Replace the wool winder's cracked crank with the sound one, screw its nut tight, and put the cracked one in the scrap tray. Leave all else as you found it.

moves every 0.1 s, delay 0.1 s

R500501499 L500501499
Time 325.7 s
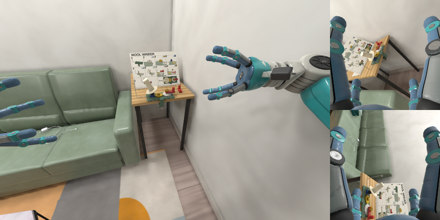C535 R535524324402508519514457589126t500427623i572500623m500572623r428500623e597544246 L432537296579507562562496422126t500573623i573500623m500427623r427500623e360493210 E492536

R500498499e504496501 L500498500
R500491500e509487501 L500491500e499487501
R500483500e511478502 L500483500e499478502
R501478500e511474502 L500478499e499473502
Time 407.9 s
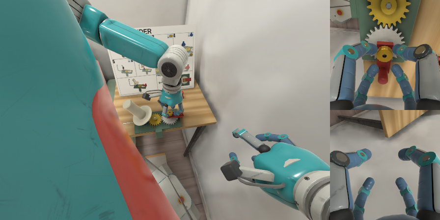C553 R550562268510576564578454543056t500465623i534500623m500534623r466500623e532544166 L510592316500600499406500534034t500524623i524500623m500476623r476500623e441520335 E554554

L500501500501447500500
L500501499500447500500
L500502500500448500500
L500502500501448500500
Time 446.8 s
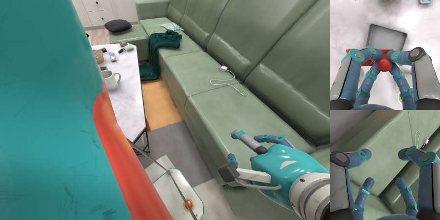C553 R549563267510576564578454543056t500465623i534500623m500534623r466500623e525544167 L391566407486596525543483589013t500512619i513500621m500486621r487500619e414461349 E554554

R499521500e498520502 L500521500t501473478i463503468m502539459r538502452e501517500
R499521500e499520502 L500522500t501473478i463503468m502539459r538502452e501518501
R500521500e499520502 L500522500t501473478i463504468m502539459r538502452e501518501
R500521500e498520502 L500521500t501473478i463504468m502539459r538502452e501518501
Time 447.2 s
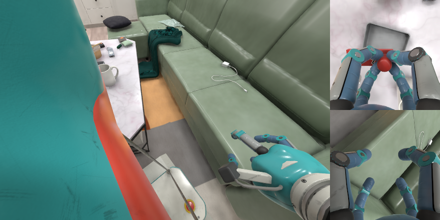C553 R549562267510576564578454543056t500465623i534500623m500534623r466500623e524543167 L391565407486596525543483589013t500512619i513500621m500486621r487500619e414460349 E554554

R500521500e498520502 L500520500t501473478i463504468m502539459r538502452e501517501
R500521500e498520502 L500520500500501500500t501473478i463504468m502539459r538502452e501517501
R500518500e497520503 L500518500t501473478i463504468m502539459r538502452e501515501
R500514500e497519504 L500515501t501473478i463504468m502539459r538502452e502512500
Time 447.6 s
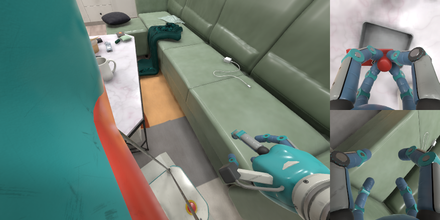C553 R549562267510576564578454543056t500465623i534500623m500534623r466500623e523542167 L391564407486596525544483588013t500512619i513500621m500486621r487500619e415459350 E554554

R500511500e498514503 L500511501t501473478i463504468m502539459r538502452e501509500
R500508500e498507502 L500508500500500499500t501473478i463504468m502539459r538502452
R500505500e498503502 L500505500t501473478i463504468m502539459r538502452
Re498500501 Lt501473478i463504468m502539459r538502452
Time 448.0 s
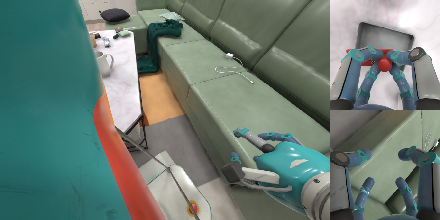C553 R549559267510576564578454543056t500465623i534500623m500534623r466500623e522541168 L391562407487596525544483588013t500512620i513500621m500486621r487500619e415456350 E554554

Lt501473478i463504467m502539459r538502452
L500501500t501473478i463504467m502539459r538502452
Lt501473478i463504467m502539459r538502452
Lt501473478i463504467m502539459r538502452
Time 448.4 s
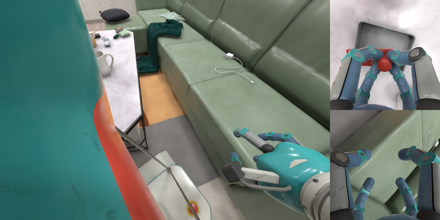C553 R549560267510576564578454543056t500465623i534500623m500534623r466500623e521541168 L391563407487596525544483588013t500512619i513500621m500486621r487500619e415457350 E554554

L500506500t501473478i463504467m502539459r538502452
L502516500500500501500t501473478i463504467m502539459r538502452
L503525500t501473478i463504467m502539459r538502452
L502530500501499501500t501473478i463504467m502539459r538502452
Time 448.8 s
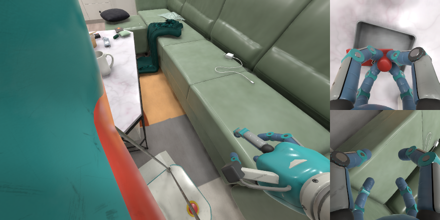C553 R549560267510576564578454543056t500465623i534500623m500534623r466500623e521541168 L392567407486596525544483588013t500512619i513500621m500486621r487500619e415462350 E554554

L500530500t501473478i463504467m502539459r538502452
L500526500t501473478i463504467m502539459r538502452
L499520500t501473478i463504467m503539459r538502452
L500515500t501473478i463504467m503539459r538502452
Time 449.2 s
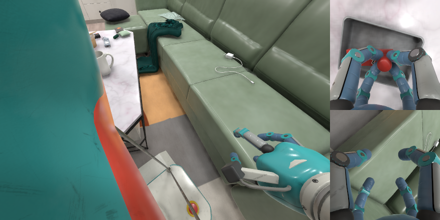C553 R549560267510576564578454543056t500465623i534500623m500534623r466500623e521541168 L392578407485595526543483588013t500512619i513500621m500486621r487500619e416472350 E554554

L500510500t501473478i463504467m503539459r538502452
Lt501473478i463504467m503539459r538502452
Lt501473478i463504467m503539459r538502453
Lt501473478i463504467m503539459r538502453
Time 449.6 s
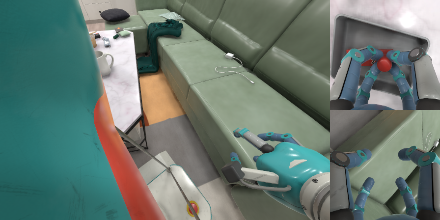C553 R549560267510576564578454543056t500465623i534500623m500534623r466500623e521541168 L392581407485595526543482588013t500512619i513500621m500486621r487500619e416475350 E554554

Lt501473478i463504467m503539459r538502453
Lt500485491i478502487m502525483r526502480
Lt500501500i499500500m500501500r501500500
Lt500501500i501500500m500499500r499500500
L500503500t500502500i502500500m500498500r498500500
Lt500502499i502500499
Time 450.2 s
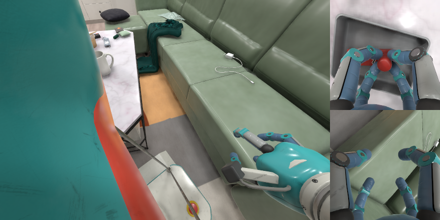C553 R549560267510576564578454543056t500465623i534500623m500534623r466500623e521541168 L392581407485595526543482588018t500515620i515500622m500484622r484500620e416475350 E554554

Lt500501500r499500500
Lt500501500
hold
L500493500t500499500
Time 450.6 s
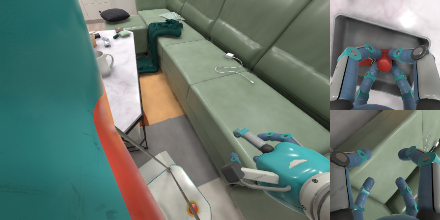C553 R549560267510576564578454543056t500465623i534500623m500534623r466500623e521541168 L392582407485595526543483588020t500516620i517500621m500483622r483500620e416475350 E554554

L500479500r501500500
L501464499
L503453496t500501501i503500501m500497500r499500501
L503449494t500504502i505500502m500496501r496500502
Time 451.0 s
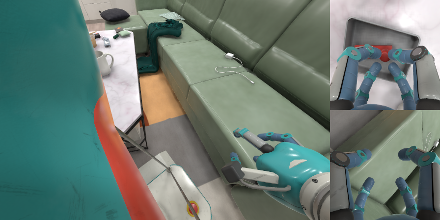C553 R549560267510576564578454543056t500465623i534500623m500534623r466500623e521541168 L393567406485595526543482588019t500516620i517500621m500483622r484500620e416459350 E554554

L504450494t500506502i505500502m500495501r495500502
L504458495t500506502i504500501m500496501r495500502
L503471496i503500501
L501485498r497500501
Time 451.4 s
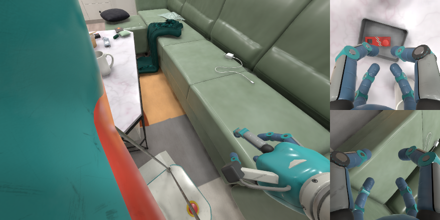C553 R549560267510576564578454543056t500465623i534500623m500534623r466500623e521541168 L394549404485595526543482588030t500522622i522500623m500478623r479500622e416442347 E554554

L500495499
hold
hold
hold
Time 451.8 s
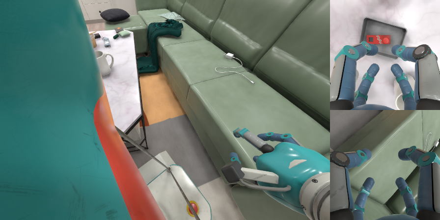C553 R549560267510576564578454543056t500465623i534500623m500534623r466500623e521541168 L394547404485595526543482589031t500522623i523500623m500478623r477500623e416440346 E554554

hold
hold
hold
hold
